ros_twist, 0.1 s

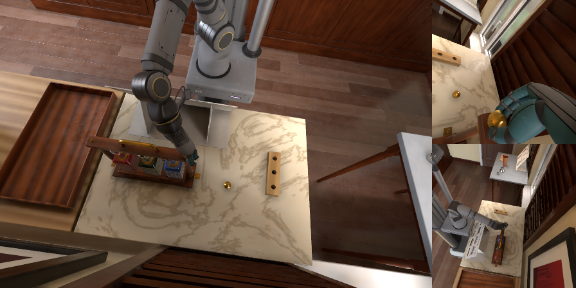R 516 -19 257, -1 0 -100, 74 67 -1, 21, tips 12 19 104, 20 54 105, 5 53 105. Base. Camera 706 44 802, -39 2 -92, -13 99 8

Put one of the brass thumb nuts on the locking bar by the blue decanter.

twist: {linear: {x: 0.000, y: -0.005, z: -0.005}, angular: {x: 0.03, y: 0.02, z: -1.43}}
gripper: {position: 0.006}
thumb: {thumb_x: 0.000, thumb_y: 0.000, thumb_z: 0.000}
index: {index_x: 0.000, index_y: 0.000, index_z: 0.000}
middle: {middle_x: 0.000, middle_y: 0.000, middle_z: 0.000}
cmd_vel: {linear: {x: 0.000, y: 0.000}, angular: {z: 0.00}}
